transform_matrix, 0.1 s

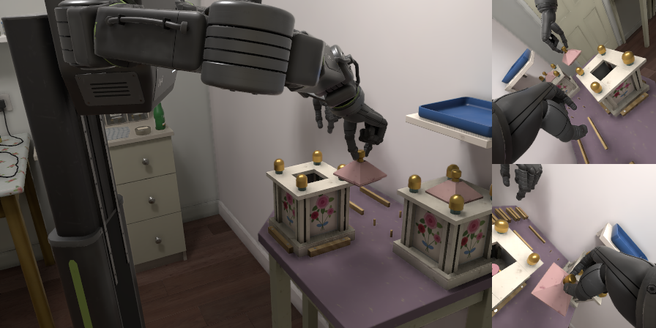R 510 -73 244, 0 0 -100, 83 56 0, 5, tips 13 27 104, 13 53 105, 6 38 53, -9 36 47, -18 35 43. L 468 179 222, 0 0 -100, -42 91 0, 19, tips 13 -17 104, 13 -62 105, 5 -36 62, -8 -34 56, -18 -33 50. Base. Camera 352 -877 555, -8 92 -37, 100 6 -6
right matrix: -0.563 0.827 0.001 0.510 0.827 0.563 -0.001 -0.073 -0.002 0.001 -1.000 0.244; gripper: 0.005; thumb: 0.013 0.027 0.104; index: 0.013 0.053 0.105; middle: 0.006 0.038 0.053; ring: -0.009 0.036 0.047; little: -0.018 0.035 0.043
left matrix: -0.909 -0.417 0.003 0.468 -0.417 0.909 0.003 0.179 -0.004 0.001 -1.000 0.222; gripper: 0.019; thumb: 0.013 -0.017 0.104; index: 0.013 -0.062 0.105; middle: 0.005 -0.036 0.062; ring: -0.008 -0.034 0.056; little: -0.018 -0.033 0.050
base: 0.000 0.000 0.000

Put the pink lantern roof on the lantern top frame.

right matrix: -0.511 0.859 0.000 0.467 0.859 0.511 -0.001 -0.025 -0.001 0.000 -1.000 0.271; gripper: 0.000; thumb: 0.014 0.040 0.100; index: 0.015 0.040 0.101; little: -0.018 0.035 0.044
left matrix: -0.909 -0.417 0.004 0.468 -0.417 0.909 0.002 0.180 -0.005 0.001 -1.000 0.222; gripper: 0.020; thumb: 0.014 -0.017 0.104; index: 0.013 -0.061 0.105; ring: -0.008 -0.034 0.055; little: -0.017 -0.033 0.050
